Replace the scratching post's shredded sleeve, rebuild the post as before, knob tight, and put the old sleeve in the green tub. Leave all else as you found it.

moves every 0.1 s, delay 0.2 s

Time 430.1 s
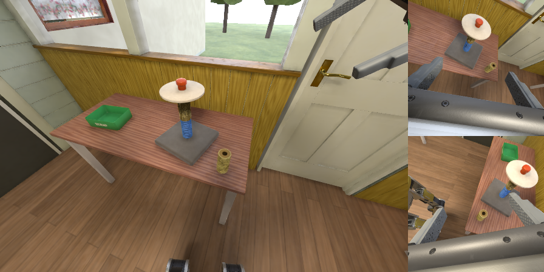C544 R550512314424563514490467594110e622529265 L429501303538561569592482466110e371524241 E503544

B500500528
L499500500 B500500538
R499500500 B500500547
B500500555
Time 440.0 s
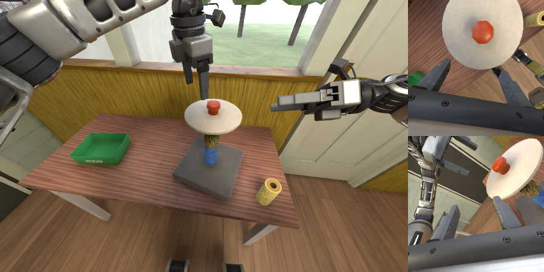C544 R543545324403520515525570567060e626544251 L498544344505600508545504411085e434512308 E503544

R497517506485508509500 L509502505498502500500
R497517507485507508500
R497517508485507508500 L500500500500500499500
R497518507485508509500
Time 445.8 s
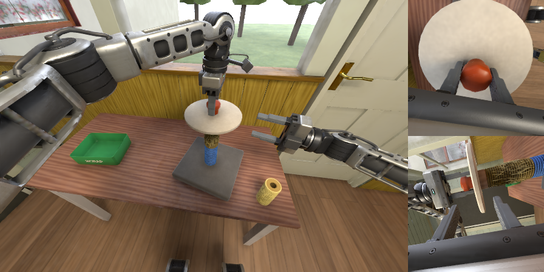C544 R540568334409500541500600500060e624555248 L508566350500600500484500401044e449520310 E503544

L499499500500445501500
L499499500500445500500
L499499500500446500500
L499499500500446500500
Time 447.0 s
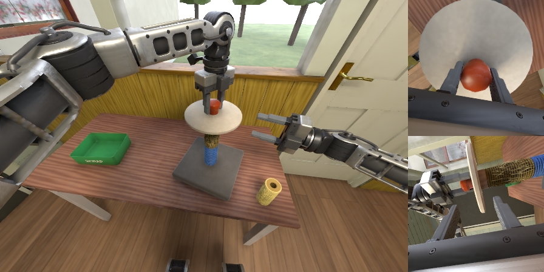C544 R540568334409500541500600500060e624555248 L508565350500600500574500568044e449518310 E503544

L500499500500449500500
L500499500500469500500
L500500500500489500500
hold
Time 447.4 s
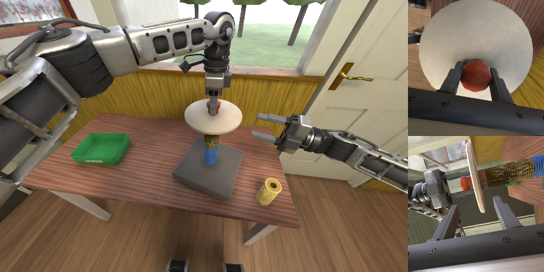C544 R540568334409500541500600500060e624555248 L508565350500600500502500600044e449518310 E503544

hold
L500500500500524500512
L500500500500547500500
L500500500500554500500
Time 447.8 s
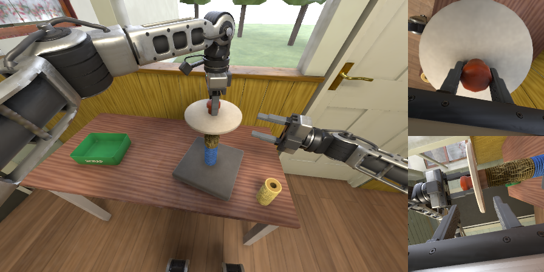C544 R540568334409500541500600500060e624555248 L508565350500600500492500600044e449517310 E503544

L499500500500554500500
L500500500500555500500
L500500500500555500500
L500500500500555500500
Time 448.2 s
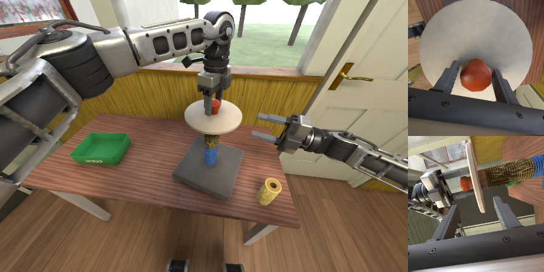C544 R540568334409500541500600500060e624555248 L508565350500600500563499578056e448518310 E503544

L500500500500555500500
L500500500500554500500
L500500500500554500500
L500500500500555500500
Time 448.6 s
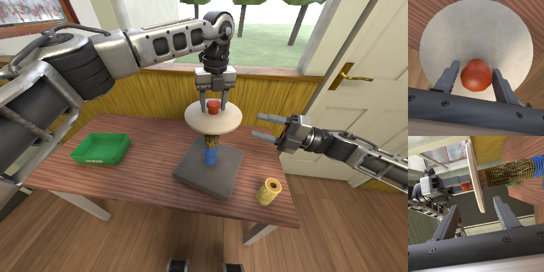C544 R540568334409500541500600500060e624555248 L508565350500600500600500506056e449519310 E503544

L500500500500555500500
L500500500500555500500
L500500500500555500500
L500500500500554500500
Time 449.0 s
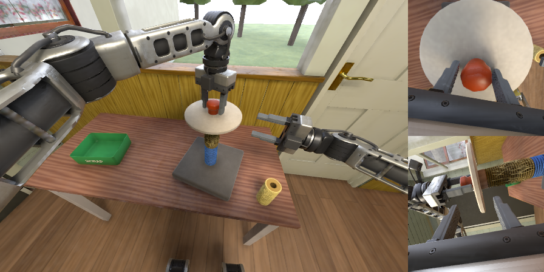C544 R540568334409500541500600500060e624555248 L508565350500600500572500430056e449520310 E503544

L500500500500554500500
L500500500500555500500
L500500500500555500500
L501500500500555500500
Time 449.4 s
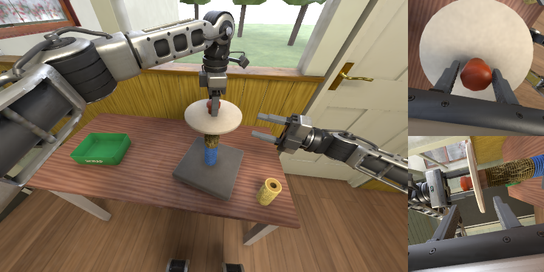C544 R540568334409500541500600500060e624555248 L508565350500600500497500400056e449520310 E503544

L500500500500555500500
L500500500499555500500
L500500500499554500500
L500500500500554500500
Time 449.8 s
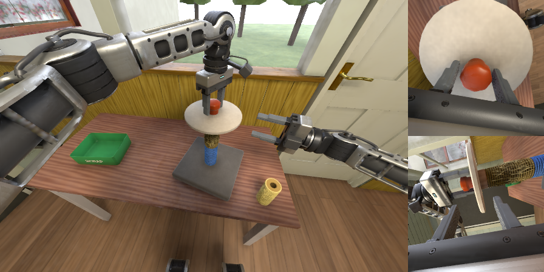C544 R540568334409500541500600500060e624555248 L508565350500600500431500428056e449521311 E503544

L500500500500555500500
L500500500500555500500
L500500500500547500460
L500500500500509500460
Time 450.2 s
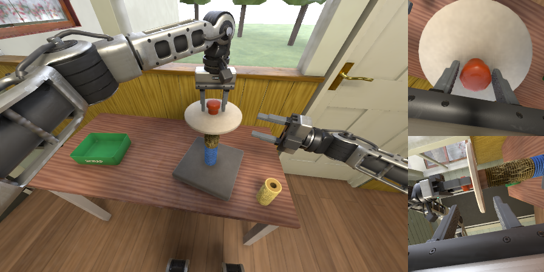C544 R540568334409500541500600500060e624555248 L508565350500600500401500512056e449521311 E503544

L500500500500468500460
L499500500500448500490
L499500500500445500490
L500500500500445500490
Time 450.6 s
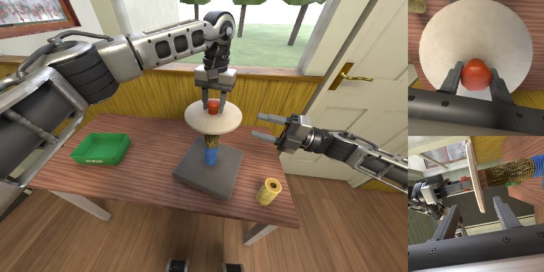C544 R540568334409500541500600500060e624555248 L508565350500600500404500527044e449521311 E503544

L500500500500445500500
L500500500500445500500
L499500500500445500500
L499500500500446500500
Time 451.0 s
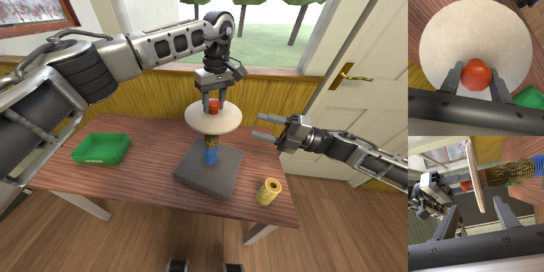C544 R540568334409500541500600500060e624555248 L508565350500600500415500447044e449521311 E503544

L500500500500446500500
L500500500500445500500
L500500500500445500500
L500500500500445500500
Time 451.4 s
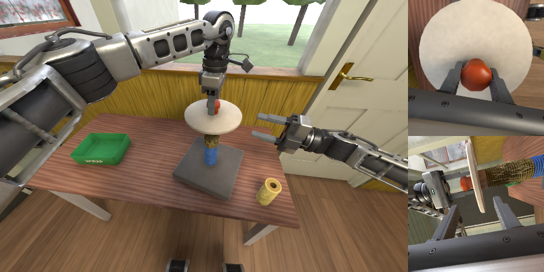C544 R540568334409500541500600500060e624555248 L508565350500600500481500402044e449521311 E503544

L499500500500445500500
L499500500500445500500
L499500500500445500500
L500500500500446500500
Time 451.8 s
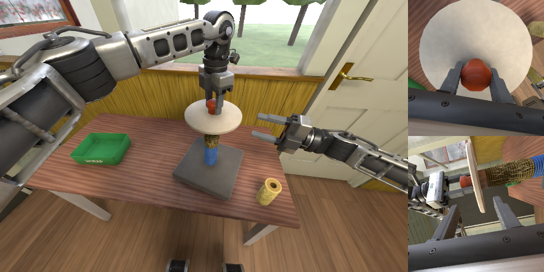C544 R540568334409500541500600500060e624555248 L508565350500600500560500420044e449520310 E503544

L500500500500446500500
L500500500500445500500
L499500500500445500500
L499500500500445500500
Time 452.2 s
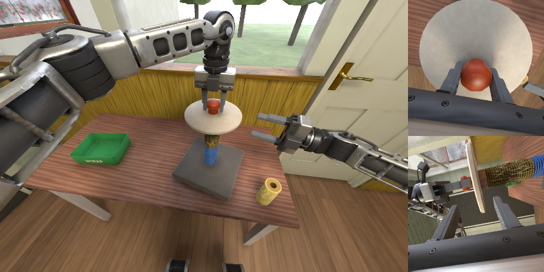C544 R540568334409500541500600500060e624555248 L508565350500600500600500490044e449519310 E503544

L499500500500445500500
L500500500500445500500
L500500500500446500500
L499500500500446500500
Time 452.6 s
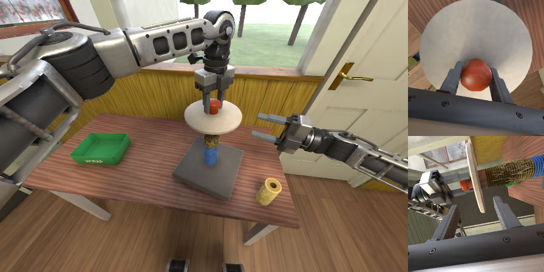C544 R540568334409500541500600500060e624555248 L508565350500600500580500559044e448519310 E503544

L499500500500449500500e499494499
L499500500500468500500
L499500500500489500500
L500500500500498500500
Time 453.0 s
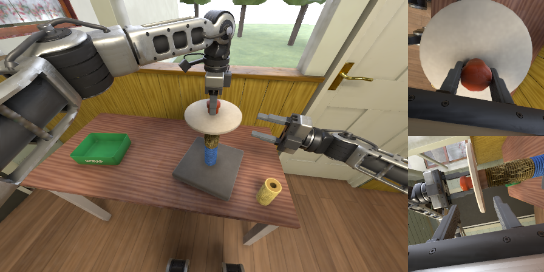C544 R540568334409500541500600500060e624555248 L508565350500600500503500600044e449517310 E503544

hold
L499500500500504500511
L499500500500523500500
L500500500500544500500
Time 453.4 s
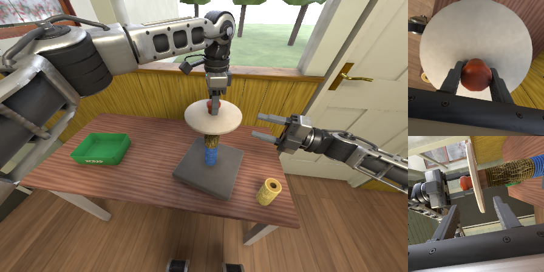C544 R540568334409500541500600500060e624555248 L508565350500600500492500600044e449517310 E503544

L501500500500553500500
L501500500500555500500
L500500500500555500500
L500500500500555500500
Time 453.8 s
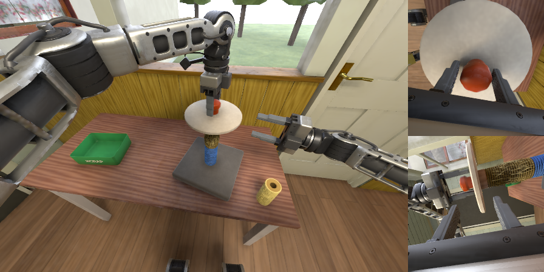C544 R540568334409500541500600500060e624555248 L508565350500600500545500589055e449517310 E503544

L500500500500554500500
L500500500500554500500
L500500500500555500500
L500500500500555500500
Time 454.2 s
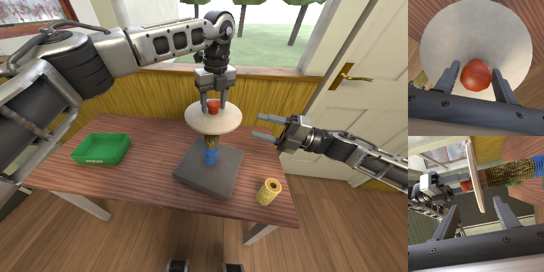C544 R540568334409500541500600500060e624555248 L508565350500600500596500527055e449518310 E503544

L500500500500554500500
L500500500500554500500
L500500500500555500500
L500500500500555500500
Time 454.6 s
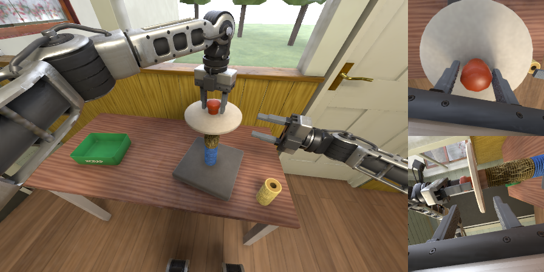C544 R540568334409500541500600500060e624555248 L508565350500600500585500447055e449519310 E503544

L500500500500555500500
L500500500500555500500
L500500500500554500500
L500500500500554500500
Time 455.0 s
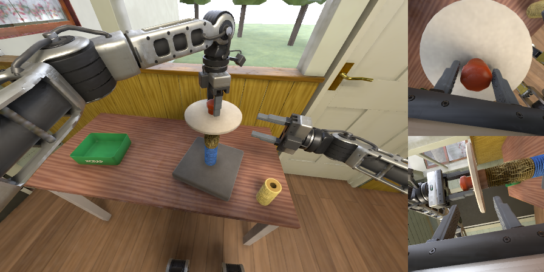C544 R540568334409500541500600500060e624555248 L508565350500600500518500402055e449520310 E503544

L500500500499555500500
L500500500499555500500
L500500500500554500500
L500500500500554500500
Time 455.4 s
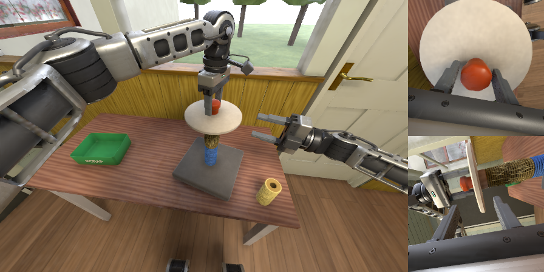C544 R540568334409500541500600500060e624555248 L508565350500600500439500421055e449521310 E503544

L500500500500555500500
L500500500500555500500
L500500500500555500500
L500500500500547500460
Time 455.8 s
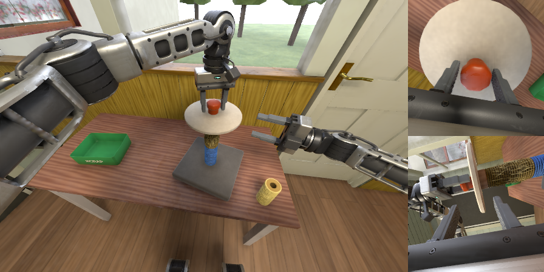C544 R540568334409500541500600500060e624555248 L508565350500600500402500480055e449521311 E503544

L500500500500508500460
L500500500500467500460
L500500500500449500490
L499500500500446500490
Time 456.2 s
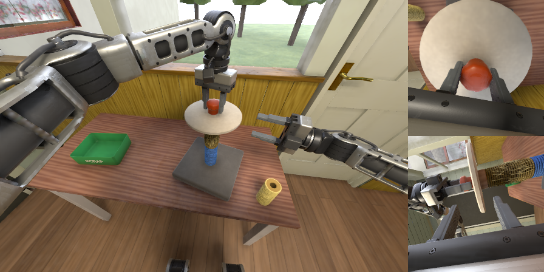C544 R540568334409500541500600500060e624555248 L508565350500600500412500548044e449521311 E503544

L499500500500445500490
L500500500500445500500
L500500500500445500500
L500500500500445500500
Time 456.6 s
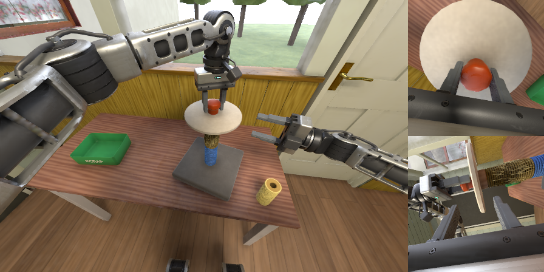C544 R540568334409500541500600500060e624555248 L508565350500600500406500465044e449521310 E503544

L499500500500445500500
L499500500500445500500
L499500500500445501500
L499500500500446501500
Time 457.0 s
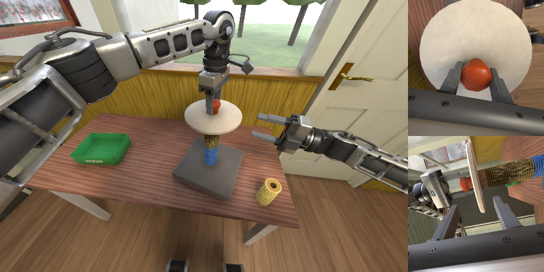C544 R540568334409500541500600500060e624555248 L508565350500600500463500407044e449520310 E503544

L500500500500446500500
L499500500500445500500
L499500500500445500500
L499500500500445500500
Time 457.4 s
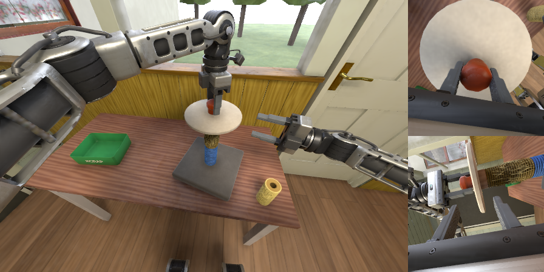C544 R540568334409500541500600500060e624555248 L508565350500600500543500410044e449520310 E503544

L500500500500445500500
L500500500500445500500
L500500500500445500500
L499500500500446500500
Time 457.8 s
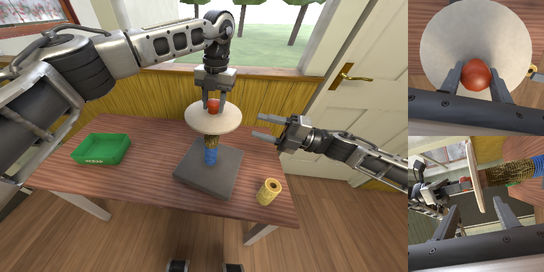C544 R540568334409500541500600500060e624555248 L508565350500600500596500471044e449519310 E503544

L499500500500446500500
L499500500500445500500
L500500500500445500500
L500500500500445500500
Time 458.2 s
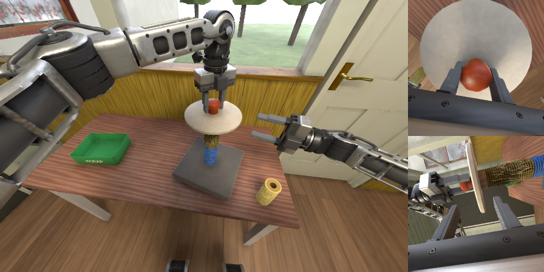C544 R540568334409500541500600500060e624555248 L508565350500600500586500551044e448518310 E503544

L500500500500445500500
L499500500500449500500
L499500500500469500500
L499500500500489500500
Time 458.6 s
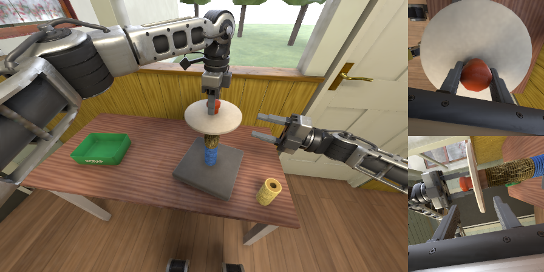C544 R540568334409500541500600500060e624555248 L508565350500600500520500598044e449518310 E503544

hold
hold
L500500500500523500512
L500500500500546500500
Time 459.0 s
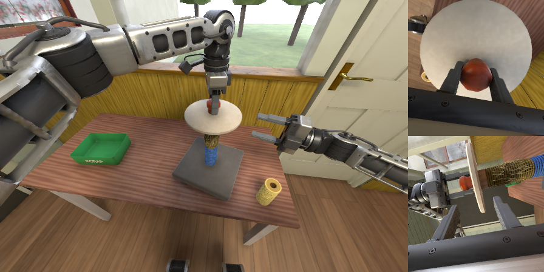C544 R540568334409500541500600500060e624555248 L508565350500600500492500600044e449517310 E503544

L500500500500555500500
L500500500500555500500
L500500500500555500500
L500500500500555500500
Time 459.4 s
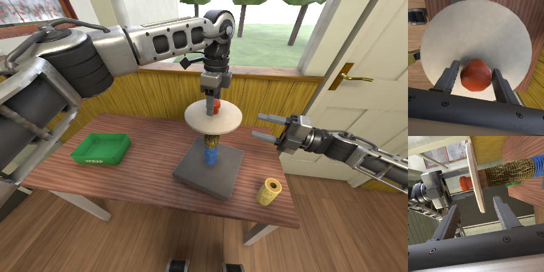C544 R540568334409500541500600500060e624555248 L508565350500600500535500594056e449518310 E503544

L500500500500554500500
L500500500500554500500
L500500500500555500500
L500500500500555500500
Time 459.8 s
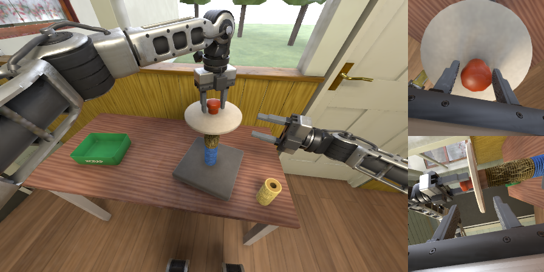C544 R540568334409500541500600500060e624555248 L508565350500600500596500527056e449519310 E503544

L500500500500555500500
L500500500500555500500
L500500500500555500500
L500500500500554500500
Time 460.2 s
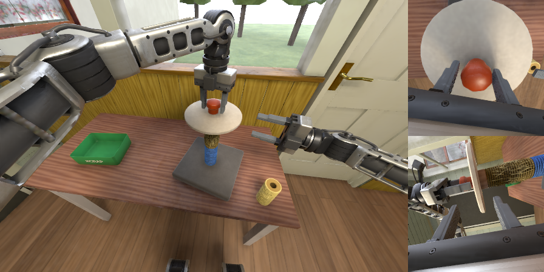C544 R540568334409500541500600500060e624555248 L508565350500600500590500456056e449520310 E503544

L500500500500554500500
L501500500500555500500
L501500500499555500500
L500500500499555500500
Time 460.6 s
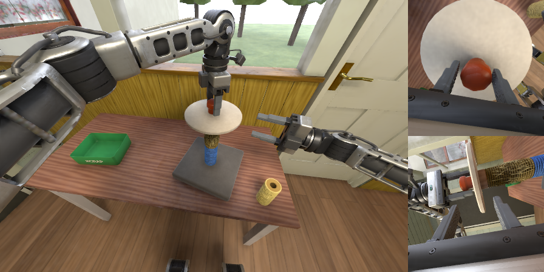C544 R540568334409500541500600500060e624555248 L508565350500600500528500404056e449520310 E503544

L500500500500555500500
L500500500500554500500
L500500500500554500500
L500500500500555500500
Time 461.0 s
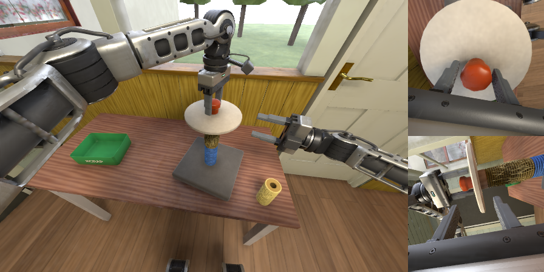C544 R540568334409500541500600500060e624555248 L508565350500600500439500421056e449521310 E503544

L500500500500555500500
L499500500500555500500
L499500500500555500500
L500500500500547500460
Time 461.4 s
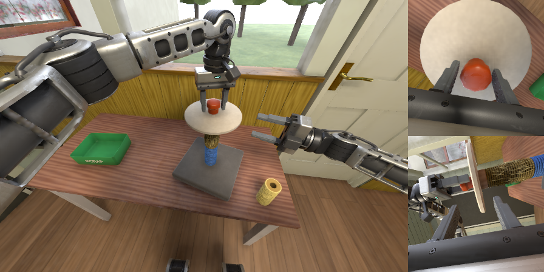C544 R540568334409500541500600500060e624555248 L508565350500600500400500491056e449521311 E503544

L500500500500508500460
L500500500500467500460
L500500501500449500490
L500500501500445500490
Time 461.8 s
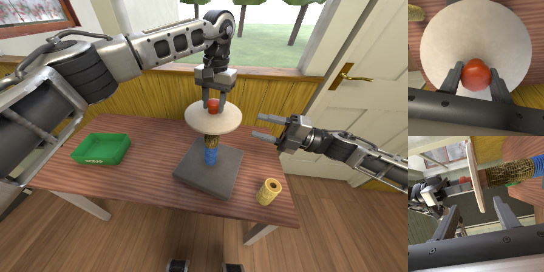C544 R540568334409500541500600500060e624555248 L508565350500600500410500543044e449521311 E503544

L500500501500445500490
L499500500500445500500
L499500500500445500500
L499500500500445500500
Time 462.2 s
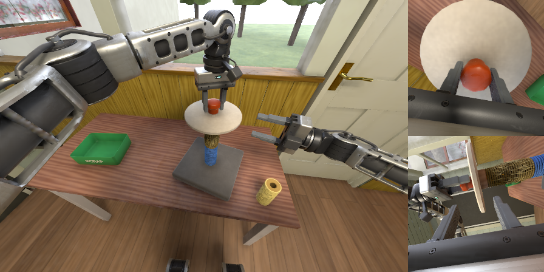C544 R540568334409500541500600500060e624555248 L508565350500600500406500465044e449521311 E503544

L499500500500445500500
L499500500500445500500
L499500500500446500500
L499500500500446500500
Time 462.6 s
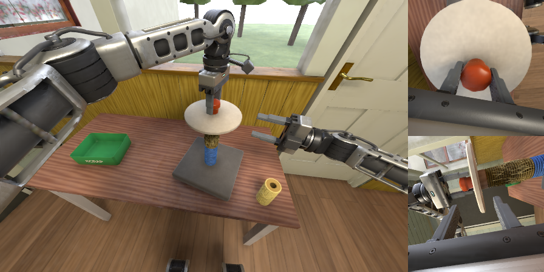C544 R540568334409500541500600500060e624555248 L508565350500600500463500407044e449520310 E503544

L499500500500445500500
L499500500500445500500
L499500500500445500500
L499500500500445500500
